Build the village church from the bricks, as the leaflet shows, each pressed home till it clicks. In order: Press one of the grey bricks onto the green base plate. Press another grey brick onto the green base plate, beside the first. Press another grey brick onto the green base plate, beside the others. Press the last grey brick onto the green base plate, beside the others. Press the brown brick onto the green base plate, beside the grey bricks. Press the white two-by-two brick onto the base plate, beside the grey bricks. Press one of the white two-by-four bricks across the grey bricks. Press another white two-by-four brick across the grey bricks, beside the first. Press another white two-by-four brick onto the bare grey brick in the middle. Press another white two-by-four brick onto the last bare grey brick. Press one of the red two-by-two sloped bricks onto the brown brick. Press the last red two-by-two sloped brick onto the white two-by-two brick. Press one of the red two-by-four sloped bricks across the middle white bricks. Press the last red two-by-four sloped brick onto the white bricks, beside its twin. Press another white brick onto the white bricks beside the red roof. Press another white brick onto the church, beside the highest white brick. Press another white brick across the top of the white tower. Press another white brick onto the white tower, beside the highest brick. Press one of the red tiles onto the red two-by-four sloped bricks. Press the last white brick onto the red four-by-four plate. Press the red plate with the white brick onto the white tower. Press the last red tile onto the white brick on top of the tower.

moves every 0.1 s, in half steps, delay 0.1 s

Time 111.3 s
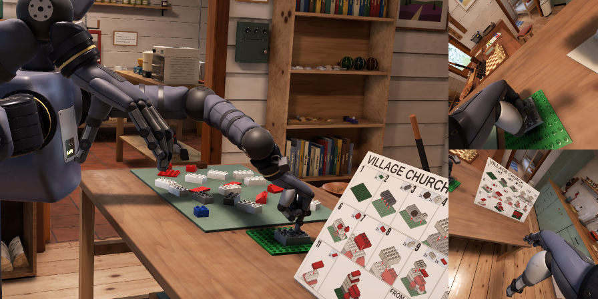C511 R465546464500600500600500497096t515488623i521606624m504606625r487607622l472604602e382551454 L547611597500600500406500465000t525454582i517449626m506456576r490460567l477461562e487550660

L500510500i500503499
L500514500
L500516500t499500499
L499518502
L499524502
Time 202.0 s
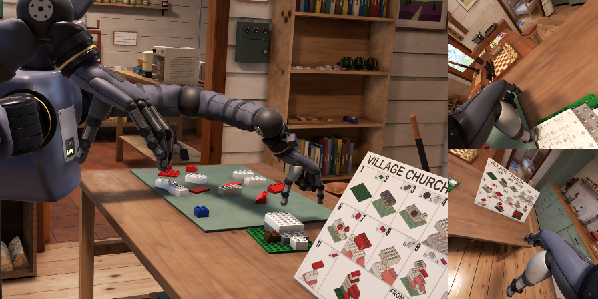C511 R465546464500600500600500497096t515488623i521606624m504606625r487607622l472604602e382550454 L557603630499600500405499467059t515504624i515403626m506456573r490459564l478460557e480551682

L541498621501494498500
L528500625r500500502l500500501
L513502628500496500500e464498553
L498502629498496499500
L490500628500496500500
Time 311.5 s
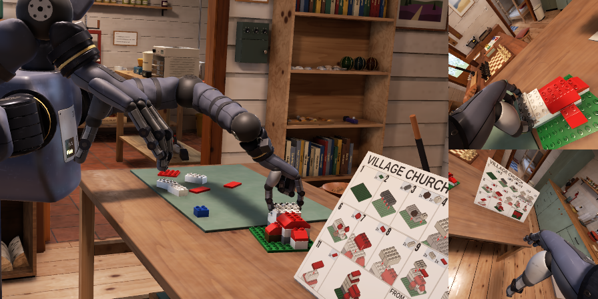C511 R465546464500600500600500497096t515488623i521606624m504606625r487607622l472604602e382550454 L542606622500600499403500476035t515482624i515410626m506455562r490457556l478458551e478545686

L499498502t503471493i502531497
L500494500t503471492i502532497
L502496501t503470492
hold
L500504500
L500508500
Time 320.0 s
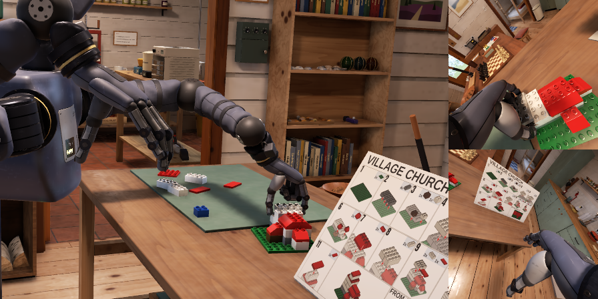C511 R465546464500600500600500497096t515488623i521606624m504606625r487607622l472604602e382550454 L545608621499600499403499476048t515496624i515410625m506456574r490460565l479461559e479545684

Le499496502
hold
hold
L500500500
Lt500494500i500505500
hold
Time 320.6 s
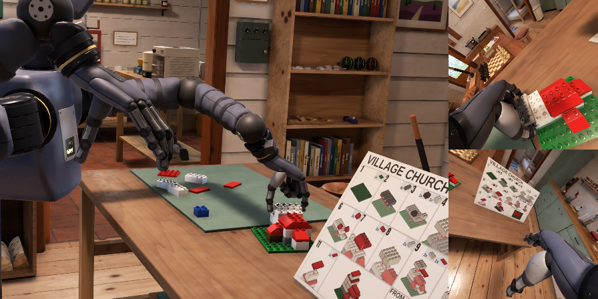C511 R465546464500600500600500497096t515488623i521606624m504606625r487607622l472604602e382550454 L545606621499600499403499476048t515496624i515411625m506456574r490460566l479461559e479545684

Li500505500
Lt500495500i500505500
hold
Lt501485499i501515499m500500498r500500498l500500498
Lt501475497i502525497m500500497r500500497l501500497
Lt502472496i503527496
Lt502471495i503528495m500500497r500500497l501499497
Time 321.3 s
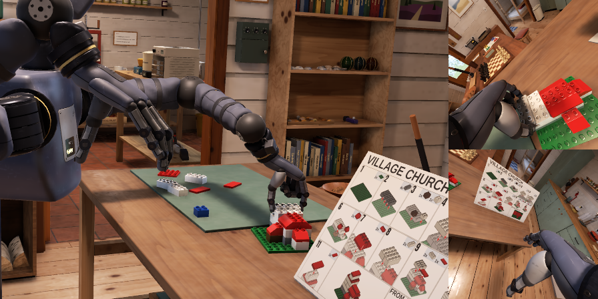C511 R465546464500600500600500497096t515488623i521606624m504606625r487607622l472604602e382550454 L545606621499600500403499476038t515490624i515417625m506456572r490460564l479461557e479545684

Li503528495m500500497r500500497
Lm500500497l500500498
Lm500500497r500500497l500500498
hold
Lm500500497r500499497l500499498
hold
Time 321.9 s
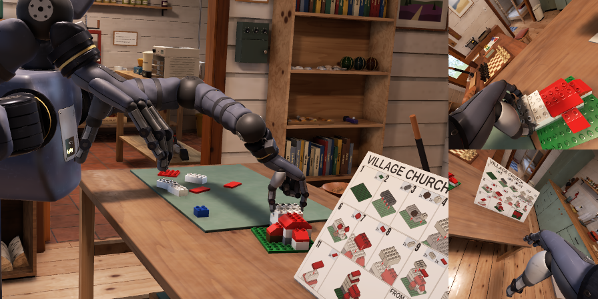C511 R465546464500600500600500497096t515488623i521606624m504606625r487607622l472604602e382550454 L545606621499600500403499476038t515489624i516417626m506456567r490460559l479460553e479545684

Lm500500497l500499498
Lr500499498
L497498500
L496496499t503471495m500499499r499499499l500499499
L496494499500498500500
L494498498
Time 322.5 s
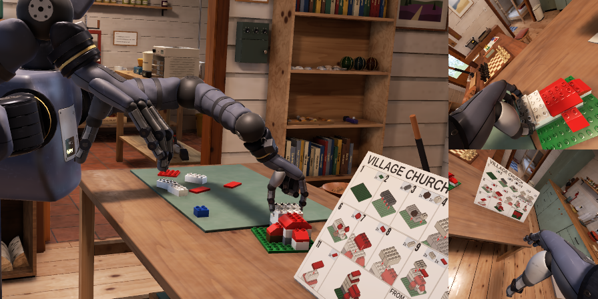C511 R465546464500600500600500497096t515488623i521606624m504606625r487607622l472604602e382550454 L544606621499600499403499476038t515489624i516417626m506455563r490458556l478458551e479545684

L494504498
L497508500
L499506502
hold
L500502500
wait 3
L500516500t504459489i504540489r500499500
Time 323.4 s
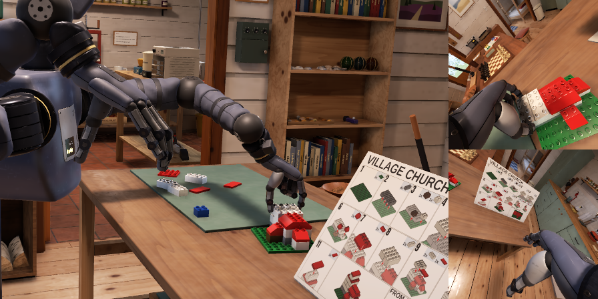C511 R465546464500600500600500497096t515488623i521606624m504606625r487607622l472604602e382550454 L543607621499600499403499476038t515489624i516417626m506455563r490458556l478458551e479545684

L500528500499500502500t504455487i504544486
L500538500499500504500t505453485i505546485
L501548498498500506500t503453485i501546484
L503544502501500506500
L502536511
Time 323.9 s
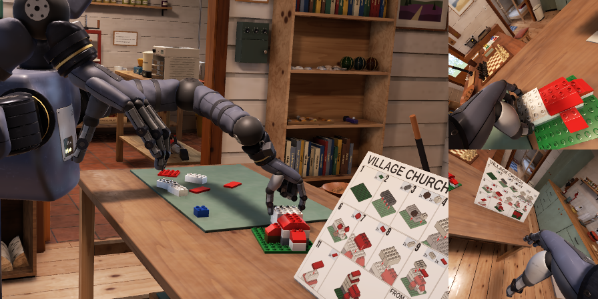C511 R464546463500600500600500497096t515488623i521606624m504606625r487607622l472604602e382550454 L543608619499600498403499476037t512488624i516416625m506455563r490457556l478458551e480547684

L501506508502500501500
L500480507502500497500e498480503
L499478504e498482503
L500484500
hold
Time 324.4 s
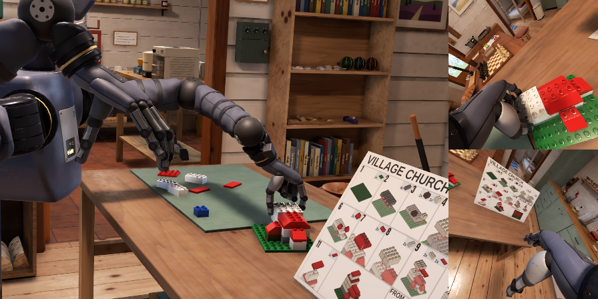C511 R465546464500600500600500497096t515488623i521606624m504606625r487607622l472604602e382550454 L544608621499600499403499475037t513488624i518416625m506455563r490457556l478458551e479546684

hold
L500498500
Lt502476496i500525496
Lt501500500i500501500
L500496500t500501500i500498500
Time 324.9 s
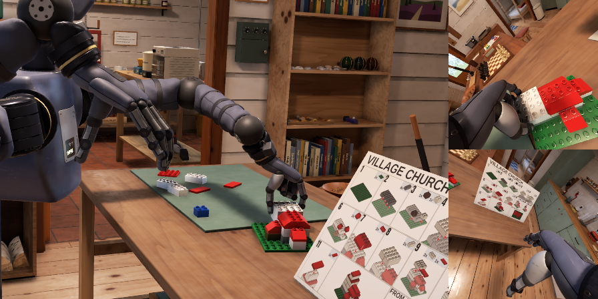C511 R465546464500600500600500497096t515488623i521606624m504606625r487607622l472604602e382550454 L543608621499600499403499475037t513488624i517416625m506455563r490457556l478458551e479545684

L500496500t500502500i501497500
L499486502t500503500i501497500
L496468502501504498500t501509499i500493500m500501503r500501502l500501501
L490458510501516498500t502510500i499490501m500501507r500501504l501503503
L480462520500534500500t502507500i498494500m500502507l500501504
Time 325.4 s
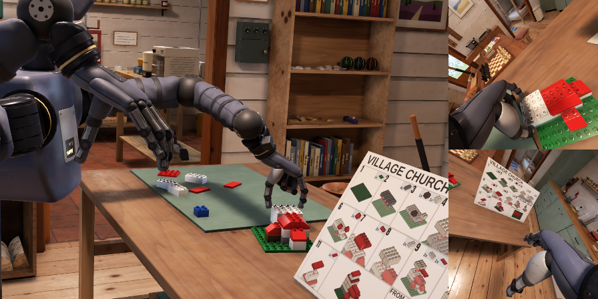C511 R465546464500600500600500497096t515488623i521606624m504606625r487607622l472604602e382550454 L543603621500600500402500478048t513495624i518409625m506456564r490458557l478458551e479544685

L480476523500534500500t501502500i498501500m500501507r500501507l501502504
L490490513500518500500m500500505r500501505l501501506
Lt500499500i499502500r500501505l501501504
Lr500500502
Lr500500501l500500501
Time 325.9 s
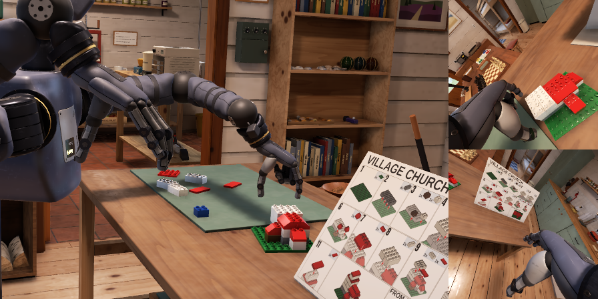C511 R465546464500600500600500497096t515488623i521606624m504606625r487607622l472604602e382550454 L540599624500600500400500496052t515499624i515408625m506457574r490460565l479461558e474542693

Li500499500m500500501r500500501l500500501
L499500502t500503501i502496501m499499512
Lt500508500i505491500m498486535
Lt500511499i506491499m499463547
Lt501510498i507491498m501442538
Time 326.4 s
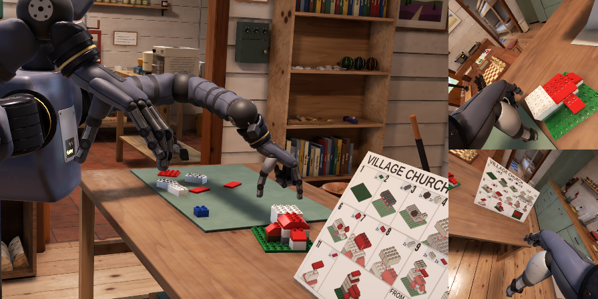C511 R465546464500600500600500497096t515488623i521606624m504606625r487607622l472604602e382550454 L540599624500600500400500496063t515504624i518401626m505452597r490460566l478461559e474542693

Lm502455518
Lm501473502
Lt500501500m500488499
hold
L498498503500504500500t500489502i500508502m500506501
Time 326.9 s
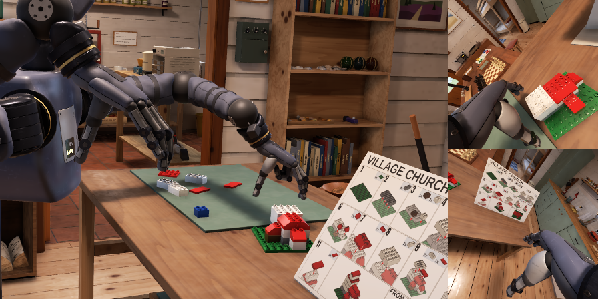C511 R465546464500600500600500497096t515488623i521606624m504606625r487607622l472604602e382550454 L540599624500600500400500496096t515513623i524394624m506396625r490460566l478461559e474542693

L486500515500524500500t500483501i500517501m500513500e478494529
L474500528500546500500t500485501
L466500535500558500500t500489500i500511500m500511500
L465498536498560499500t500495500i500501500m500503500
L465500536500558500500t500480499i499509500m500511499r500500498l500500498
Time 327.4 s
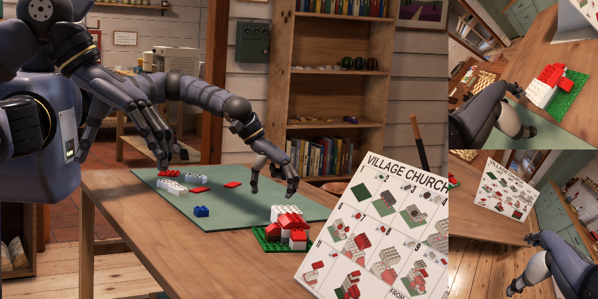C511 R465546464500600500600500497096t515488623i521606624m504606625r487607622l472604602e383551454 L534599630500600501405500530069t515495624i524412625m506410625r490460566l478461559e467542702

L466500535500558500500t500496500i500505500m500505500r500501500l501500500
L467500533499560502500m500505500r500501500
L466500535499560502500r500500501e461506531
Re493496502 L465500536500560500500l500500501
L465500536500558500500
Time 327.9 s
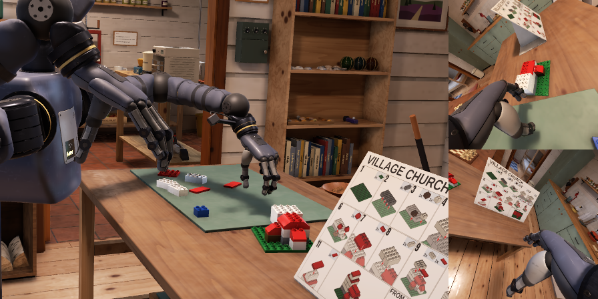C511 R465546464500600500600500497096t515488623i521606624m504606625r487607622l472604602e383551454 L525599639500600500434500575057t515489624i524417625m506416625r490460566l479461559e455545713

L464504538500558500500
L460506543500560500500
L455504546502560501500
L450506550502560501500
L447506553500560503500
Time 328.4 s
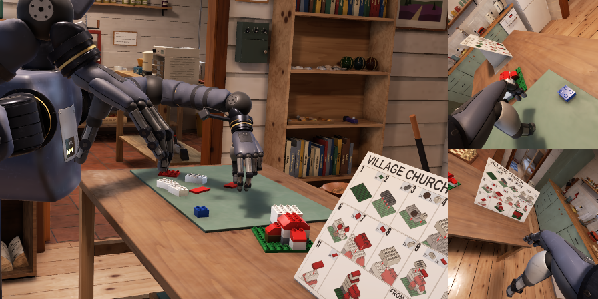C511 R465546464500600500600500497096t515488623i521606624m504606625r487607622l472604602e382550454 L513600652501600500488500599058t515490624i524417625m506416625r490460566l479461560e447549719

L449506554500560503500
L449508554502560501500
L446508554502560501500
L440508562502560501500
L431508571502558501500
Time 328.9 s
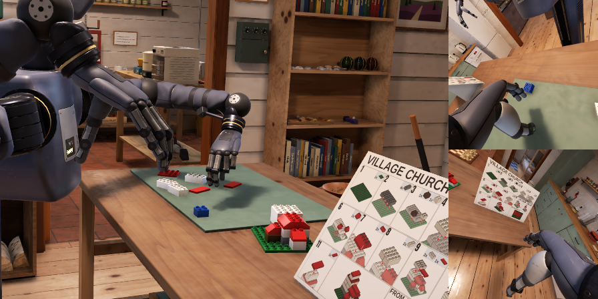C511 R465546464500600500600500497096t515488623i521606624m504606625r487607622l472604602e382550454 L500601665500600500537500593058t515490624i524417625m506416625r490460566l479461560e443551721

L421508581502554501500
L416508587502550501500
L419508584502546501500
L426512574502540501500
L445522556504530501500
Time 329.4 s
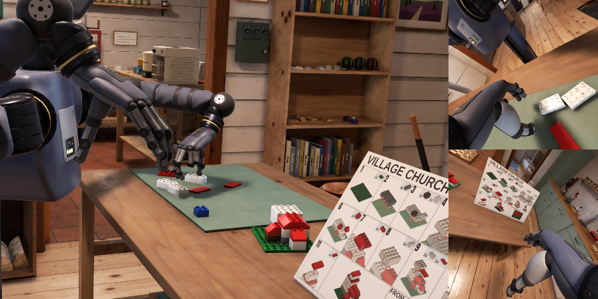C511 R465546464500600500600500497096t515488623i521606624m504606625r487607622l472604602e382550454 L477604688501600498577500564058t515490624i524417625m506416625r490460566l479461560e426551727

L465528536504518501500
L484524518503508502500
L495518506502504501500
hold
hold
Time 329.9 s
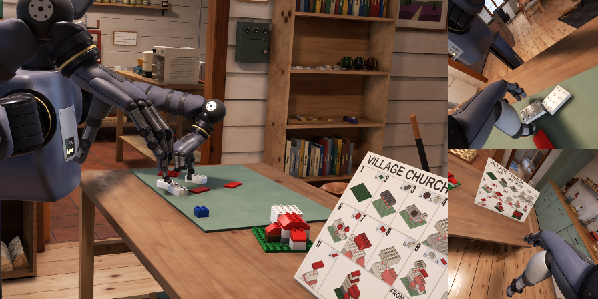C511 R465546464500600500600500497096t515488623i521606624m504606625r487607622l472604602e382550454 L472609692500600500582500557058t515490624i524417625m506416625r490460566l479461560e422551728

L500500500
hold
L500502500t500496500i500504500m500504500
L500514500500498500500t500495500i500505500m500505500
L501526498500496500500i500505500
L501530498t500496500i500505500m500505500
L500526500t500496500i500505500m500505500
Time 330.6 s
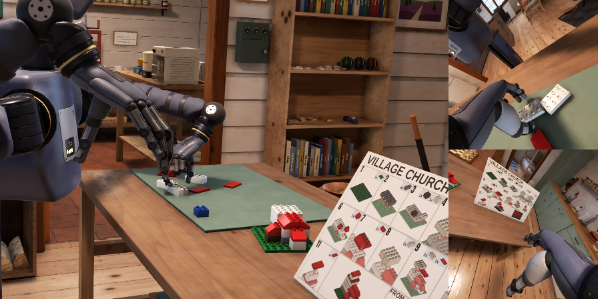C511 R465546464500600500600500497096t515488623i521606624m504606625r487607622l472604602e382550454 L472612692500600500582500558050t515486624i524421625m506421625r490460566l479461560e423552728

L500518500t500496500i500505500m500505500
L500510500t500496500i500505500m500505500
Lt499496500i500505500m500505500
Lt499496500i500505500m500505500
Lt500496500i500505500m500505500
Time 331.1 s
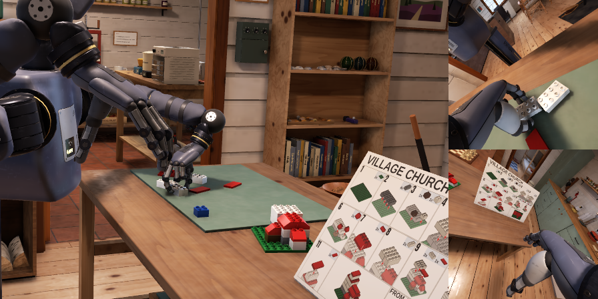C511 R465546464500600500600500497096t515488623i521606624m504606625r487607622l472604602e382550454 L473616692500600500581500558037t515480625i524429625m506428625r490460566l479461560e423552728

Lt500495500i500505500m500505500
Lt500495500i500505500m500505500
Lt500499500i500501500m501500500
Lt502482495i498509497m500507497r500500498l500500498
L500494500t504465487i497516494m499515493r500500497l501500497
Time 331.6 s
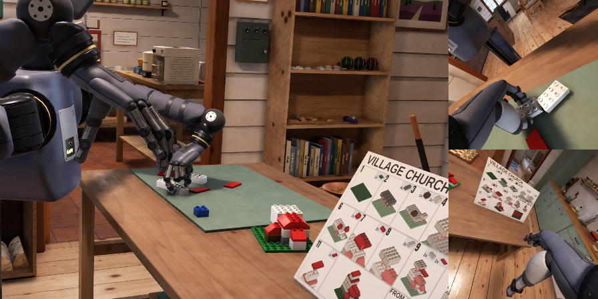C511 R465546464500600500600500497096t515488623i521606624m504606625r487607622l472604602e382550454 L473616692500600500581500558029t515478625i524434626m506433626r490460566l479461560e423552728

L501474498500498500500t505456479i497522491m499521490
L509454492500492500500t505458481r500500497l501499497
L524446475500476500500i497524491m499521490r500500497
L539450462500460500500i496523491l501500498
Re501500498 L550466450500448500500t505458480r500500497l500500498e521490496
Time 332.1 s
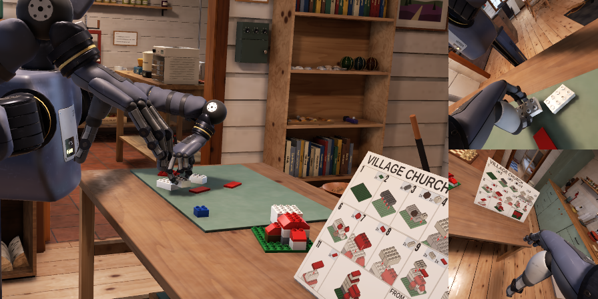C511 R465546464500600500600500497096t515488623i521606624m504606625r487607622l472604602e382550454 L475608690500600500576500565025t515474624i524434625m507434625r490460562l479460556e424552728

L557482445500440500500
L558488444500438500500r500499497l500500498
L556488442498440499500
L556488442498440499500r500499498l500499498
L558486441498440499500
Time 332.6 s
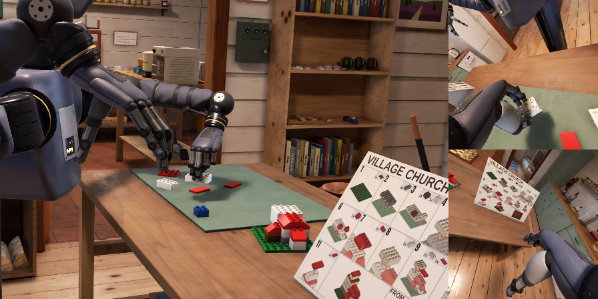C511 R465546464500600500600500497096t515488623i521606624m504606625r487607622l472604602e382550454 L490602676500600501533500594025t515474624i522434625m504434625r490459558l479461553e429550726

L558484441498438499500
Re501500498 L558480444501438498500t504458480r499499499l500499499e520490493
Re501500498 L558478444501440498500e524486491
L558476441500440497500e531486486
L558478441500440497500r500499499
